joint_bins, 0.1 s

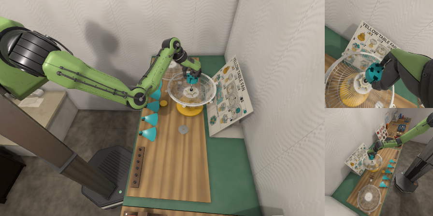R joints 26 33 87 -93 55, 551 -470 271, 1 0 -100, 43 -90 1, 31, tips 14 15 124, 15 77 125, 6 45 63, -10 43 55. Torso joints 929. Base. Camera -92 -714 887, 50 36 -79, 51 -86 -7

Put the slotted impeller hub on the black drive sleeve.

128 127 125 132 127 40 128 128 128 128 128 128 128 128 128 128 128 128 128 128 128 128
